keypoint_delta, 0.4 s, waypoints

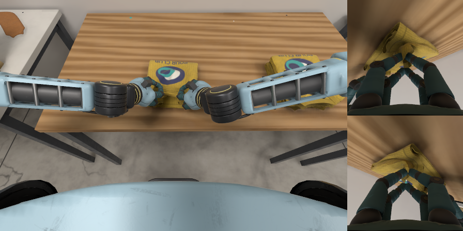R 47 435 323, -28 70 66, -71 31 -63, 0, tips 18 -2 131, 19 14 131, -19 5 132, -19 -4 133. L -64 436 332, 34 70 63, -65 -31 69, 0, tips 19 6 132, 19 -10 132, -19 -5 132, -19 5 133. Base. Head 0 62. Camera 494, 0 88 47, 100 0 0

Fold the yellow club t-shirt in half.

R501504497520491518479509480t500477500i500510501m500516499r500482499 L500503498481492521519510480t500518499i500485500m500483499r500517499 B500500500
